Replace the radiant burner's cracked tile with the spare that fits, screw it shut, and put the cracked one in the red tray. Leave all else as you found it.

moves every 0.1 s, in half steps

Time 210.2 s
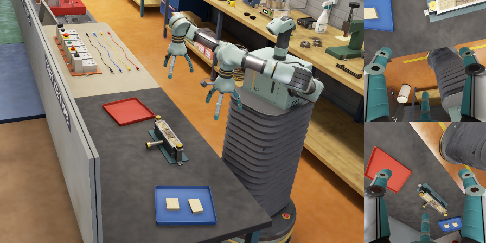C531 R505708721500600500566500425142t500418647i571541647m429541647e511673787 L555706627500600500434500575142t500582647i571459647m429459647e622657607

R503496499 L504498500
B503501495
B510503482
R503498499 B519505465
B528507448
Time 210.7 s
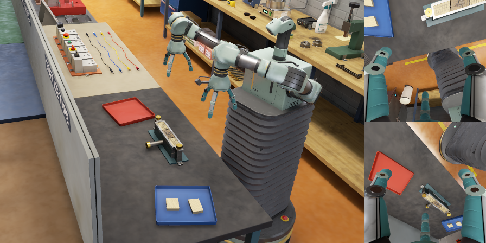C531 R503707726500600500561500421142t500418647i571541647m429541647e512673789 L547706628500600500439500579142t500582647i571459647m429459647e615657605

L496502495 B535508437
B539509430
B539509430
B536508434
B530507444
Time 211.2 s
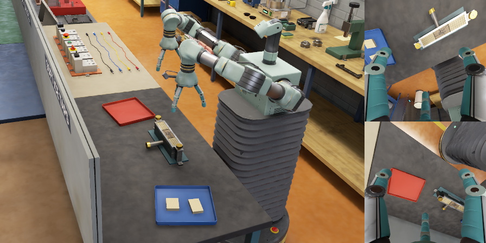C531 R495708740501600500543500410142t500418647i571541647m429541647e518673802 L516706635501600500457500590142t500582647i571459647m429459647e576657599

B522505459
B512503477
hold
hold
hold
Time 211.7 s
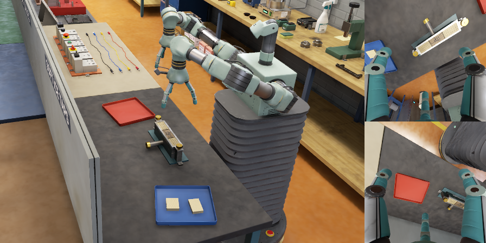C531 R494707746500600500536500407142t500418647i571541647m429541647e522673806 L507706640500600500464500593142t500582647i571459647m429459647e563657598

hold
hold
hold
hold
hold
